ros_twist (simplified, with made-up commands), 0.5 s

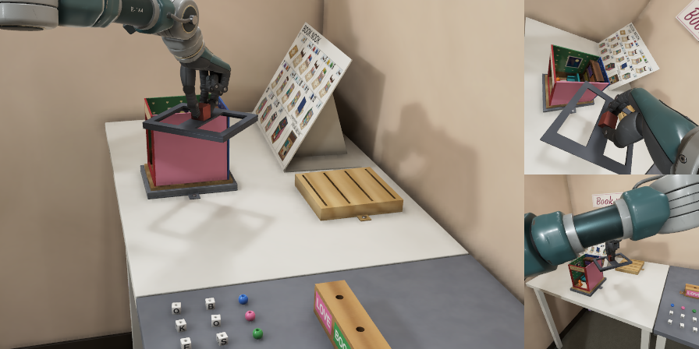R 542 -71 1031, 0 1 -100, 58 82 1, 22, tips 15 30 124, 24 66 125, 7 67 125, -10 43 56, -22 41 51. Base. Camera 487 -1380 1462, 12 91 -40, 99 -13 1

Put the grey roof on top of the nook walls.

twist: {linear: {x: -0.023, y: 0.168, z: 0.012}, angular: {x: 0.00, y: 0.00, z: 0.72}}
gripper: {position: 0.007}
thumb: {thumb_x: 0.000, thumb_y: -0.002, thumb_z: 0.000}
index: {index_x: 0.000, index_y: 0.000, index_z: 0.000}
middle: {middle_x: 0.000, middle_y: 0.000, middle_z: 0.000}
ring: {ring_x: 0.000, ring_y: 0.000, ring_z: 0.000}
little: {little_x: 0.000, little_y: 0.000, little_z: 0.000}
cmd_vel: {linear: {x: 0.000, y: 0.000}, angular: {z: 0.000}}
